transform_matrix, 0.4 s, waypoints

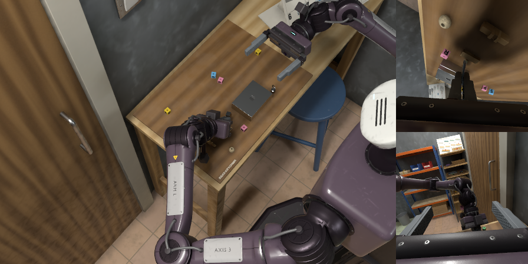R 427 -120 311, 14 99 -7, 98 -15 -11, 110. L 471 -20 66, -1 -70 -71, 92 28 -29, 2. Base. Camera 110 508 1361, 28 -31 -91, -77 -64 -2
right matrix: 0.124 0.982 0.141 0.427 0.052 -0.149 0.987 -0.120 0.991 -0.115 -0.070 0.311; gripper: 0.110
left matrix: -0.402 0.916 -0.008 0.471 0.653 0.280 -0.704 -0.020 -0.642 -0.288 -0.710 0.066; gripper: 0.002
base: 0.000 0.000 0.000

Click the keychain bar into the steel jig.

right matrix: 0.123 0.982 0.142 0.428 0.053 -0.149 0.987 -0.120 0.991 -0.114 -0.070 0.310
left matrix: -0.851 0.525 -0.006 0.470 0.376 0.602 -0.704 -0.048 -0.366 -0.602 -0.710 0.074; gripper: 0.000
